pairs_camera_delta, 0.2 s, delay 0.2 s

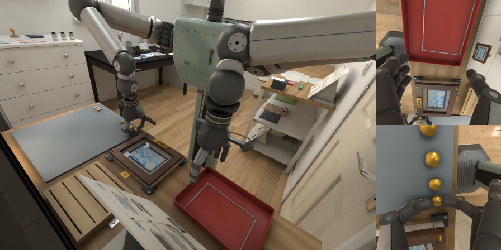R -240 29 790, -5 77 63, 61 -48 63, 12, tips 0 -18 128, 23 92 138, 0 12 130, -23 93 137. L 52 113 480, -12 83 55, -60 39 -70, 105, tips 0 62 145, 23 -60 147, 0 -61 146, -23 -60 147. Base. Camera 498, 11 -82 -56

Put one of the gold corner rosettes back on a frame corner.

R: position x=+1 y=-8 z=-4 rotation rx=+0.1 ry=+0.1 rz=-0.1 grip=-12 thumb thumb_x=+0 thumb_y=+13 thumb_z=-7 index index_x=+0 index_y=-7 index_z=+4 middle middle_x=+0 middle_y=-20 middle_z=-12 ring ring_x=+0 ring_y=-11 ring_z=+6 | L: grip=+1 thumb thumb_x=+0 thumb_y=+0 thumb_z=+0 index index_x=+0 index_y=+0 index_z=+0 middle middle_x=+0 middle_y=+0 middle_z=+1 ring ring_x=+0 ring_y=+0 ring_z=+0 | base forward=+0 left=+0 turn_left=+0.0
